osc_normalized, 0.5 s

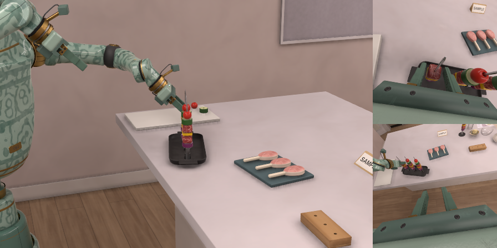R 525 -125 391, 48 52 -70, 74 -68 1, 34. L 605 382 125, 64 31 -71, 44 -90 0, 43. Base. Camera 1447 -1416 734, -40 86 -32, 91 42 -1

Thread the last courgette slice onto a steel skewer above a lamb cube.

[0.000, 0.000, 0.000, 0.000, 0.000, 0.000, 0.38, -0.334, -0.133, 0.112, 0.013, 0.001, 0.014, 0.21, 0.000, 0.000, 0.000]
